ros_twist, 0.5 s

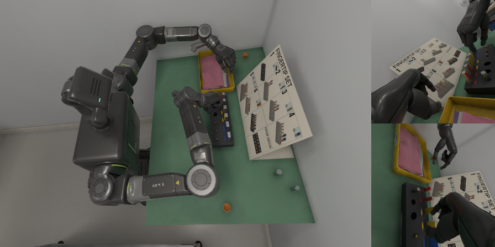R 464 109 106, 27 -22 -94, 70 72 3, 15, tips 15 26 124, 15 68 126, 7 43 74, -10 41 66, -22 39 59. L 570 318 114, 28 -42 -87, -48 72 -50, 14, tips 15 -26 124, 15 -68 126, 6 -43 74, -10 -40 66, -21 -39 60. Base. Camera 394 -324 846, -9 46 -89, 99 -9 -14

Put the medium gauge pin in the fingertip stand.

right_twist: {linear: {x: -0.014, y: -0.172, z: 0.009}, angular: {x: 0.00, y: 0.00, z: 0.00}}
right_gripper: {position: 0.016}
right_thumb: {thumb_x: 0.000, thumb_y: 0.000, thumb_z: 0.000}
right_index: {index_x: 0.000, index_y: 0.000, index_z: 0.000}
right_middle: {middle_x: 0.000, middle_y: 0.000, middle_z: 0.000}
right_ring: {ring_x: 0.000, ring_y: 0.000, ring_z: 0.000}
right_little: {little_x: 0.000, little_y: 0.000, little_z: 0.000}
left_twist: {linear: {x: 0.000, y: 0.000, z: 0.000}, angular: {x: 0.00, y: 0.00, z: 0.00}}
left_gripper: {position: 0.015}
left_thumb: {thumb_x: 0.000, thumb_y: 0.000, thumb_z: 0.000}
left_index: {index_x: 0.000, index_y: 0.000, index_z: 0.000}
left_middle: {middle_x: 0.000, middle_y: 0.000, middle_z: 0.000}
left_ring: {ring_x: 0.000, ring_y: 0.000, ring_z: 0.000}
left_little: {little_x: 0.000, little_y: 0.000, little_z: 0.000}
cmd_vel: {linear: {x: 0.000, y: 0.000}, angular: {z: 0.000}}
